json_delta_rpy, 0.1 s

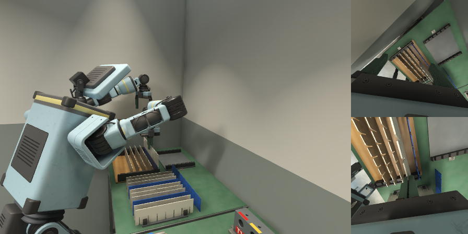R 422 -172 155, -1 -3 -100, 84 -54 0, 2. L 617 87 340, -1 0 -100, 12 -99 0, 110. Base. Camera -407 -979 580, 78 59 -20, 61 -79 3

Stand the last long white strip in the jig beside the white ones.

{"right": {"position": {"x": -7.6, "y": 22.4, "z": -0.2}, "rotation": {"roll": -0.2, "pitch": 0.5, "yaw": 0.4}, "grip": 0.00}}
